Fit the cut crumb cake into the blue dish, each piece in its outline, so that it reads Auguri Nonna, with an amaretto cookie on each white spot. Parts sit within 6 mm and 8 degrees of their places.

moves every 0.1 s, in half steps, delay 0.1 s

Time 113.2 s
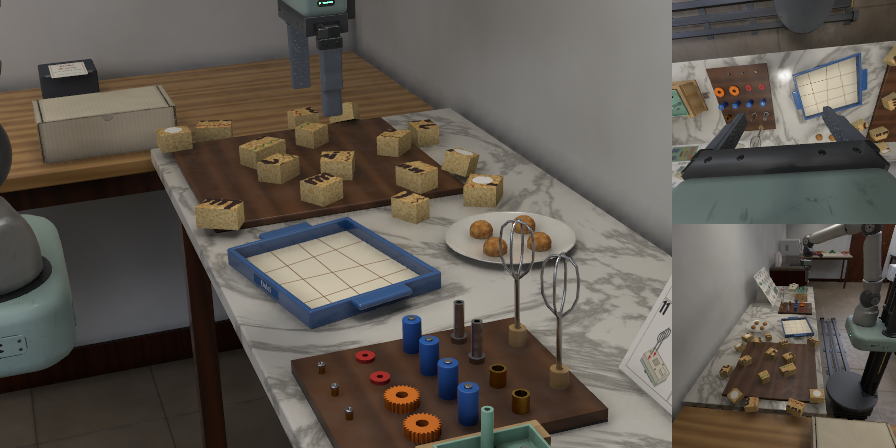C523 R492589540500600500470500595110e406511557

hold
B500503500
B500513500
B500525500
B500537500
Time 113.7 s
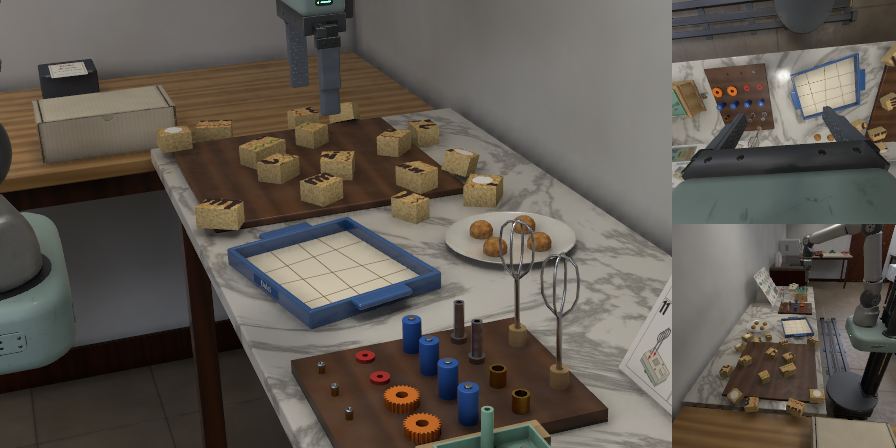C523 R491589543500600500470500595110e405511559

B500547500
B500555500
B500560500
B500562500
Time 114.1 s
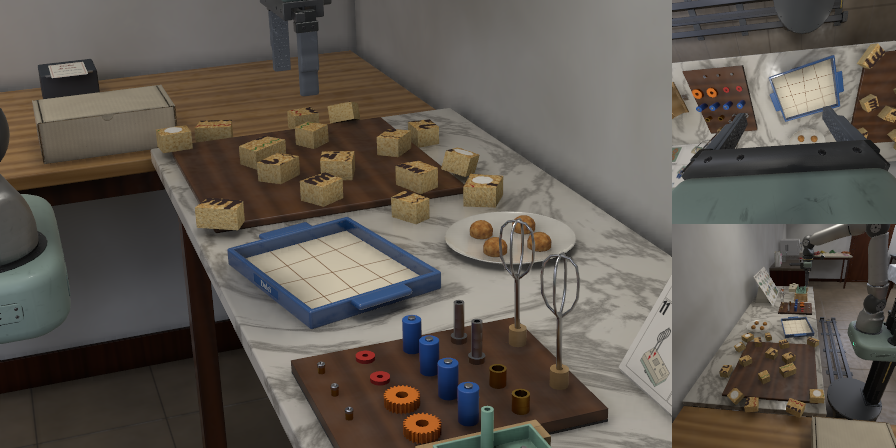C523 R486589560500600500470500595110e399511578

B500562500
B500560500
B500554500
B500547500
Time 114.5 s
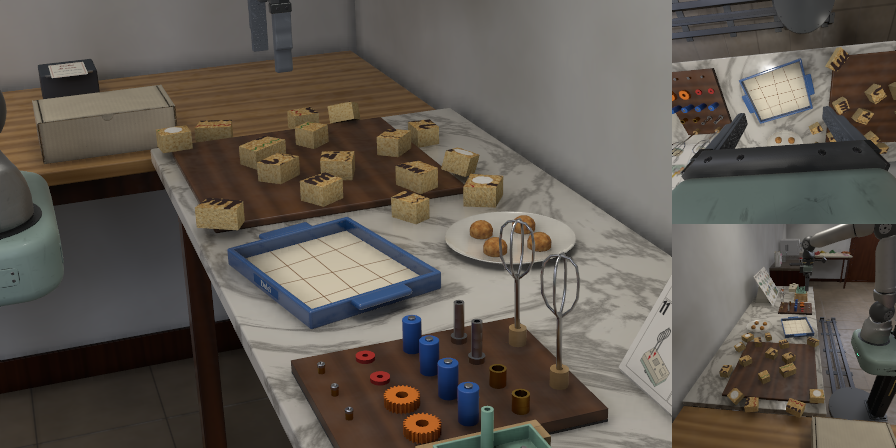C523 R477589590500600500470500595110e391511604

B500538500
B500526500
hold
hold
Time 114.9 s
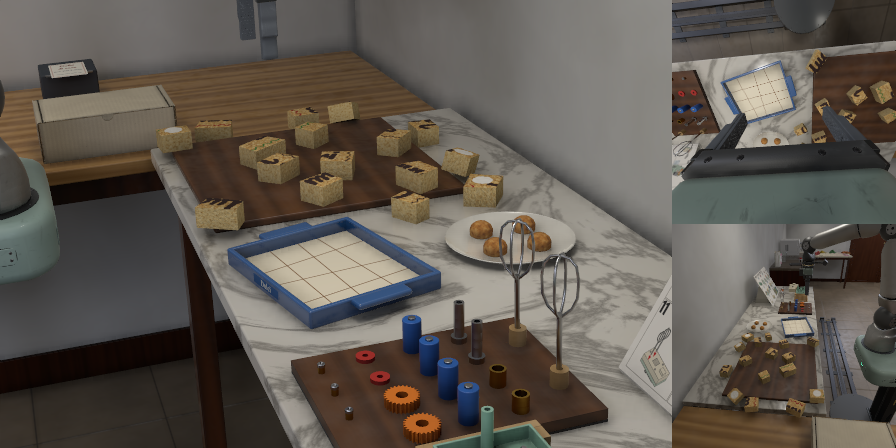C523 R472589604500600500470500595110e386511621

hold
hold
hold
hold
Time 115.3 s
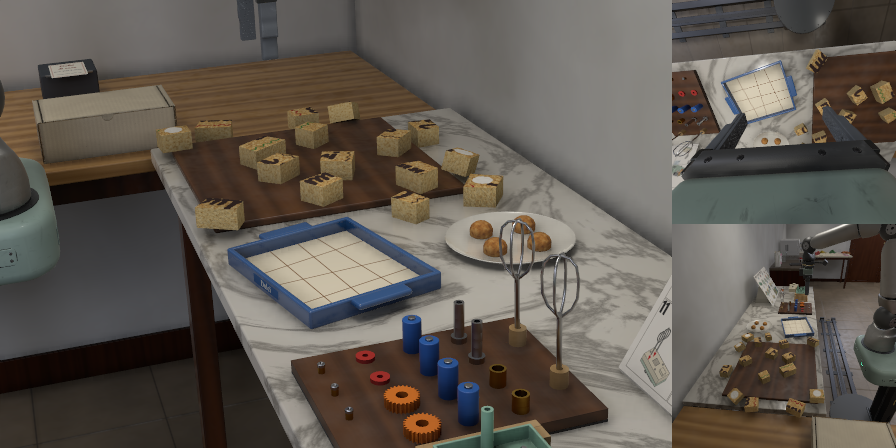C523 R472589603500600500470500595110e386511621

R491508523500500500460
R479518548500500500460
R471528570500498500460
R465534583500498500480
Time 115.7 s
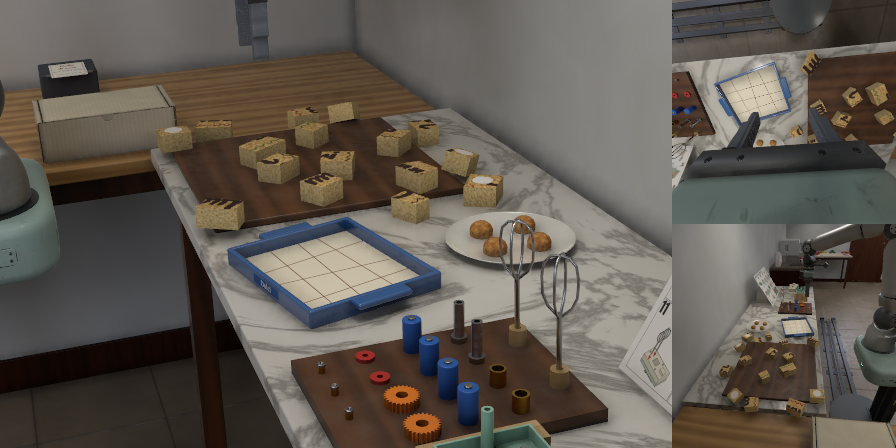C523 R469592610500600500470500595060e383511620

R463536591
R461534590
R461536590
R460536592
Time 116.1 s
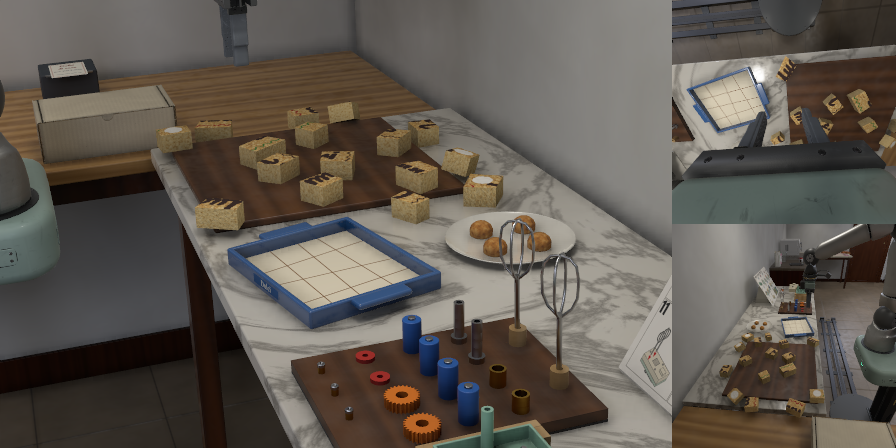C523 R461600630500600500469500595050e377510618

R462536593
R463536591500498500500
R463536591
R463536591502498501500
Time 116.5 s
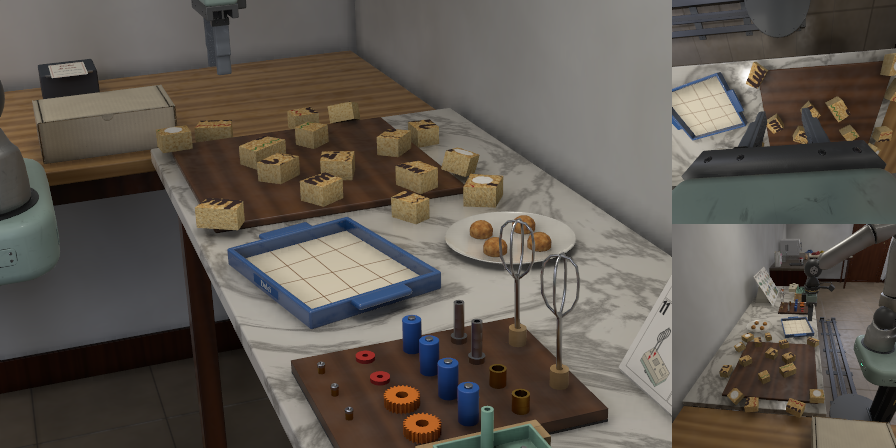C523 R453608651500600499468501595050e377510620

R461536590
R460536592
R460538592
R463540591
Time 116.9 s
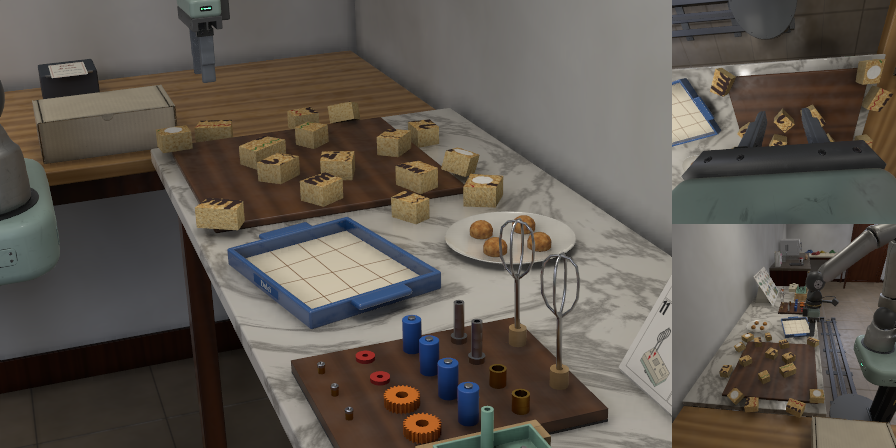C523 R444616671500600500468500595050e379510627

R464542589500498500500
R465542587
R463544586e509518564
R463548586502498501500e506522570
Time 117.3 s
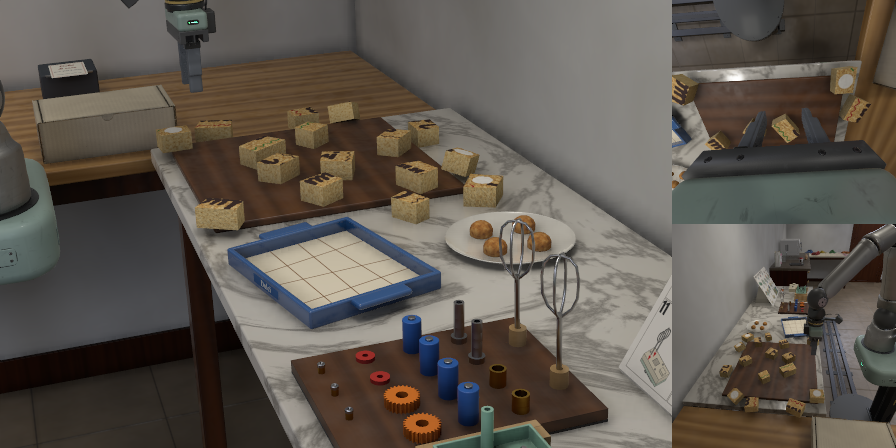C523 R436625691500600499467501594050e382513639

R464552585
R467554582
R466558579
R469558574
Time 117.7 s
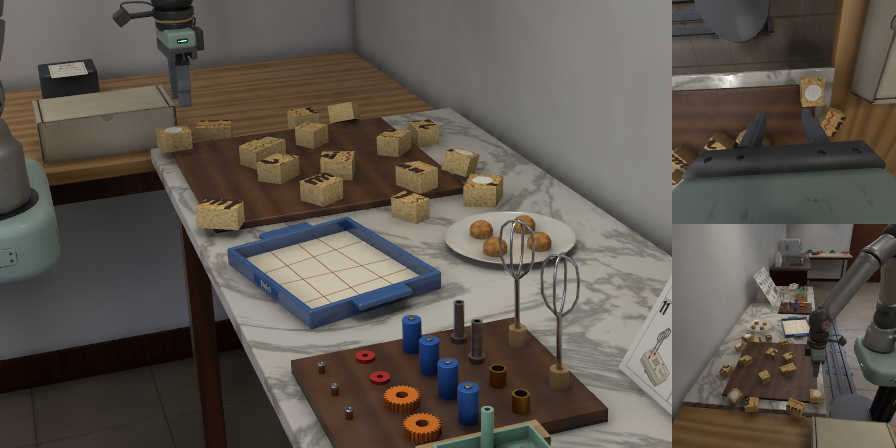C523 R428637709500600500466500594050e384519655

R477548558
R484534539
R490516520
R497504505
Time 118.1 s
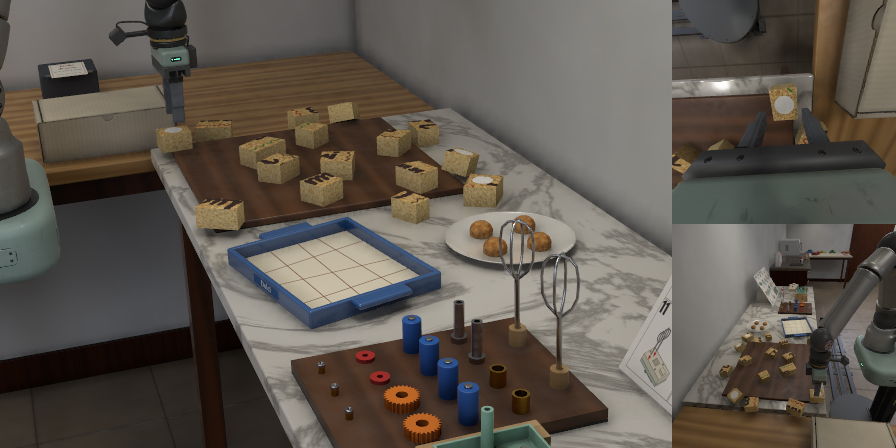C523 R423647721500600500466500594050e385526667

hold
hold
R500500500
hold
R499510497
